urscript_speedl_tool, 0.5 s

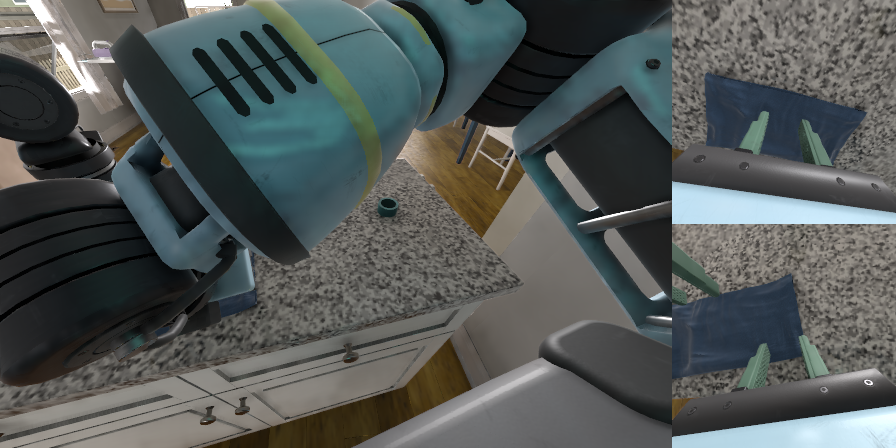R -156 273 167, -17 86 49, 95 0 32, 42. L -292 263 231, 0 100 1, 95 0 31, 42. Camera 1252, 0 69 73, 100 0 0

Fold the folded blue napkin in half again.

speedl(in_tool([-0.005, 0.000, 0.010, 0.00, 0.00, 0.00]), a=5) # right
rq_move(158) # right
speedl(in_tool([0.043, 0.199, 0.030, 0.00, -0.02, 0.02]), a=5) # left
rq_move(157) # left
